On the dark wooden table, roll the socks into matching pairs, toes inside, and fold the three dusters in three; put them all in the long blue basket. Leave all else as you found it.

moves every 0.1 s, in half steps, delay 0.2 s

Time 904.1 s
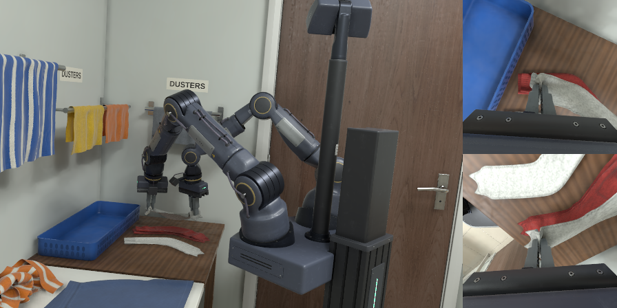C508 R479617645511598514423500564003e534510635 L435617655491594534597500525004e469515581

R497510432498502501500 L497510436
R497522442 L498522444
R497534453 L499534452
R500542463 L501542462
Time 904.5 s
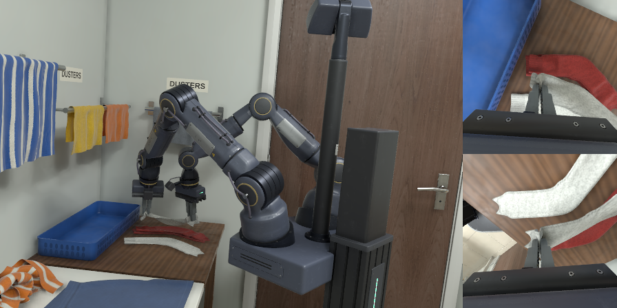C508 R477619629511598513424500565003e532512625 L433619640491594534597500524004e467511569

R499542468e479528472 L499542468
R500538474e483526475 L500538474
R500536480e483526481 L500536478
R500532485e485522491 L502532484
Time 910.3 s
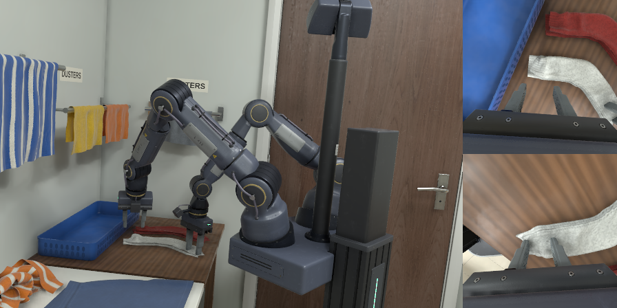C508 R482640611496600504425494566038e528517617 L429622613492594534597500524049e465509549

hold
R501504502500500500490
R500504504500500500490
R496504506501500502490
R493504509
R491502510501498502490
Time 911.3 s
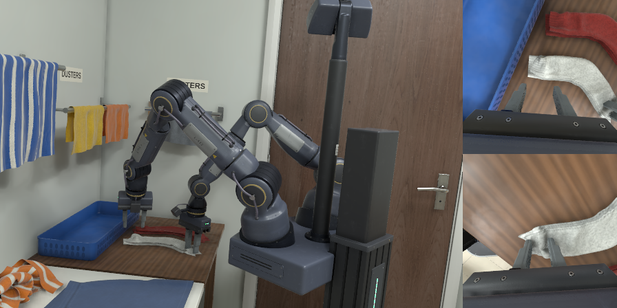C508 R480640613496600503424495565027e527518619 L429622613492594534597500524049e465509549

R503504501500500500491
R503504501503500501491
R503504501503500501491
R503504501500500500494
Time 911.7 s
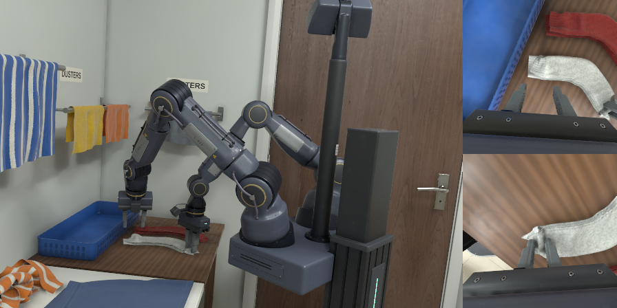C508 R480640613496600503425495565018e527518619 L429622613492594534597500524049e465509549

R504504500500500500495
R504504500500500500495
R504504500500500500495
hold
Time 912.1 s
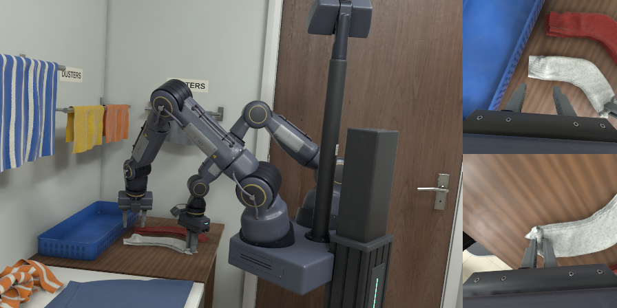C508 R480640613496600504424494565010e527518619 L429622613492594534597500524049e465509549

hold
hold
R504504500499500498490
hold
hold
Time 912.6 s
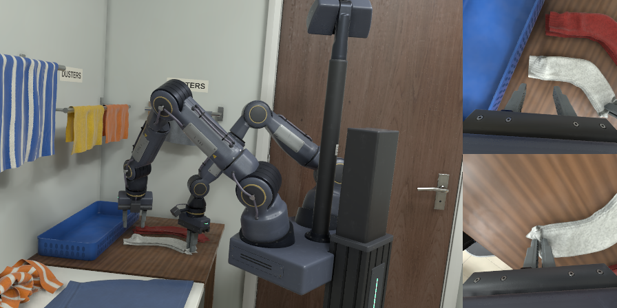C508 R480640613495600504424494565005e527518619 L429622613492594534597500524049e465509549

R503498501499500498500
R503494501496502495500
R500488504492502491500
R498478505488500488500
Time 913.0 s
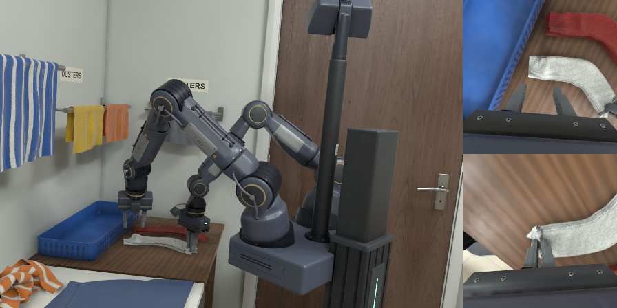C508 R480640613496600504424495565005e527518619 L429622613492594534597500524049e465509549

R494472507485500485500
R492472508485500485500
R491478510487500484500
R491480510487500486500
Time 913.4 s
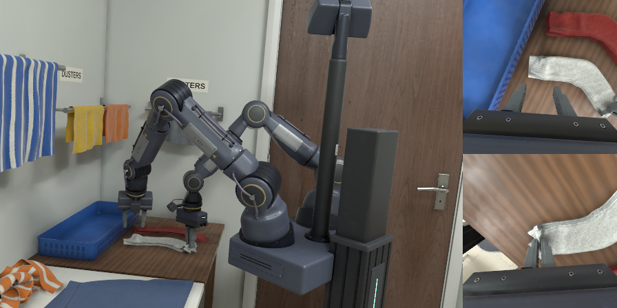C508 R479636614506600495425508566005e527519629 L429622613492594534597500524049e465509549

R494484507491500489500
R498488505494500492500
hold
hold
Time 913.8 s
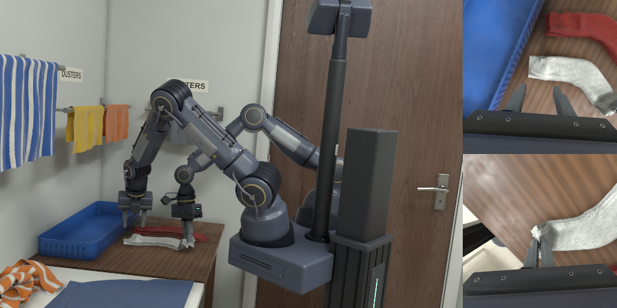C508 R477632616515598487426520565005e526523634 L429622613492594534597500524049e465509549

R502500499
hold
hold
R501498502497500499500
R497498503497500497500
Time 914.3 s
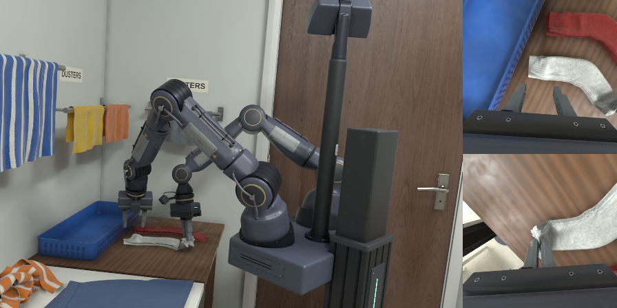C508 R476632616516598487427521565005e525523634 L429622613492594534597500524049e465509549

R492498508493500494500
R487498510492500492500
R487498514489500489500
R485498515489500489500
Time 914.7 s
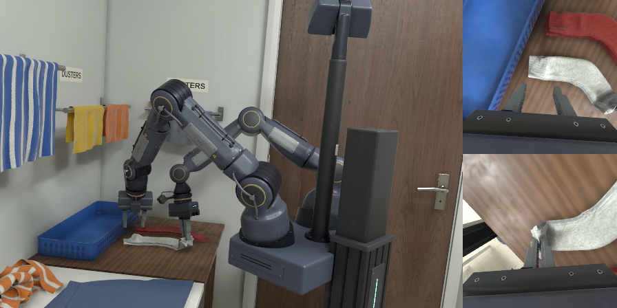C508 R475632618520596483427526564005e524526636 L429622613492594534597500524049e465509549

R485500515489500489500
R484504513491498489500
R488510512491498489500
R489512511492500491500
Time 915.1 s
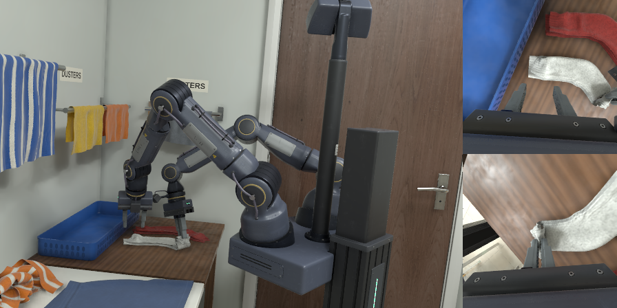C508 R471632620526593476429535561004e522533639 L429622613492594534597500524049e465509549

R493516509492502492500
R496518506493500494500
R499514503
R501508502499500498500
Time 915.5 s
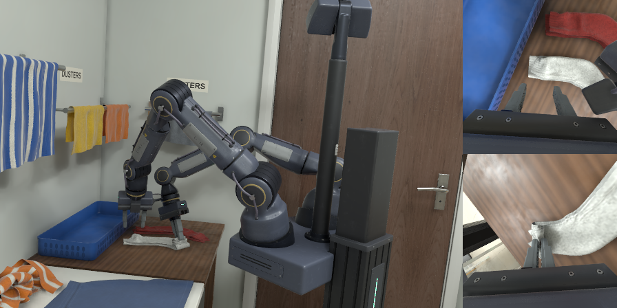C508 R469635622533590471432544559004e519543641 L429622613492594534597500524049e465509549

hold
hold
hold
R503500501500500500511
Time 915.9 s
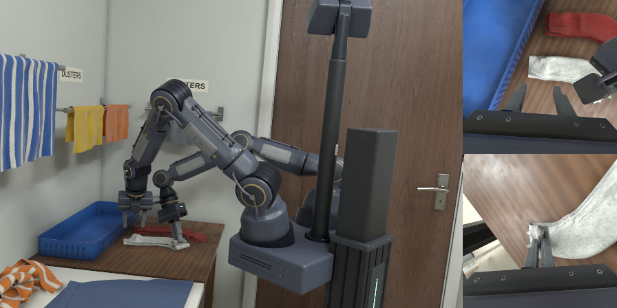C508 R468637623534589470433545559004e518547641 L429622613492594534597500524049e465509549

hold
hold
R504498498
hold
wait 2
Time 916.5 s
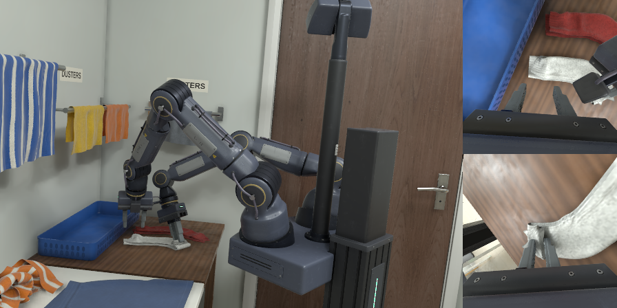C508 R469637623534589470433545559015e518547641 L429622613492594534597500524049e465509549

hold
R503496501
R501494502
R499486503
R499480503
R498474505
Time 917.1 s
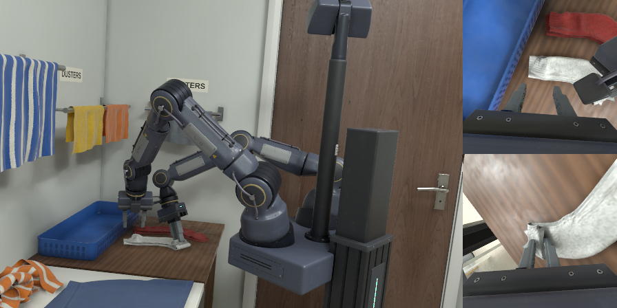C508 R468636623534589470433545559015e518547641 L429622613492594534597500524049e465509549

R496472506502500504500
R499476503506500508500
R502484499509500511500
R506488498513500516500
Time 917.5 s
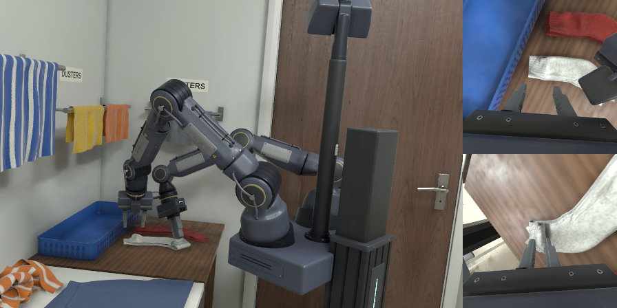C508 R467632624533590470432545559015e518545641 L429622613492594534597500524049e465509549

R509490496517500519500
R511492495518500521500
R509492496518500521500
R509492496518500521500
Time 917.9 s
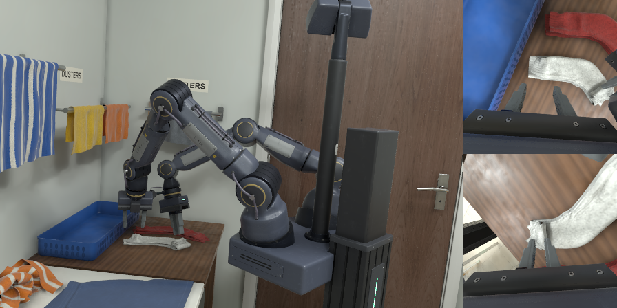C508 R468630623524595479428532562015e522534640 L429622613492594534597500524049e465509549

R508490494518500521500
R508492494517500519500
R507492497514500518500
R507494495510500513500
